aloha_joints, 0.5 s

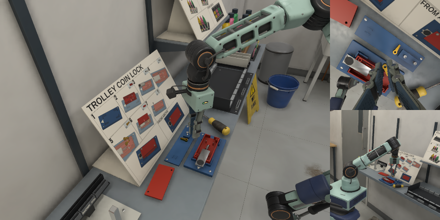R joints 51 56 67 89 127 -71 -6, 568 -107 79, 1 0 -100, 49 -87 0, 11. Torso joints 306. Camera 585 472 615, 11 -78 -61, -99 -12 -3
[0.897, 0.976, 1.162, 1.549, 2.208, -1.241, -0.096, 0.08, 0.306]

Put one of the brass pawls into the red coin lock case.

[1.022, 0.970, 1.229, 1.718, 2.158, -1.203, -0.373, 0.00, 0.306]
